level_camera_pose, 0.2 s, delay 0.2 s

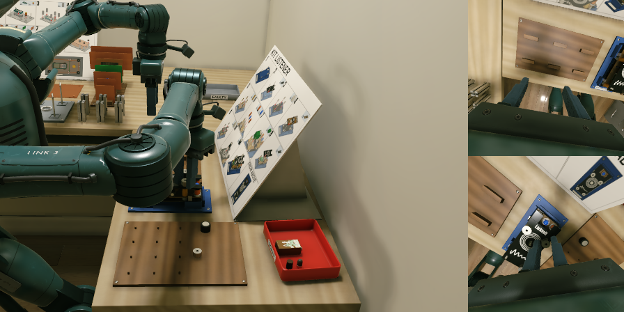R -67 521 885, 0 100 0, 84 0 -55, 21. L -168 453 1123, 0 100 0, 8 0 -100, 68. Base. Camera 584, 3 46 89, 100 -7 0
R483630471500600500584500445021 L458613531500600500508500400068 B500500500

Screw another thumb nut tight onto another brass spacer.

R483630471500600500589500454021
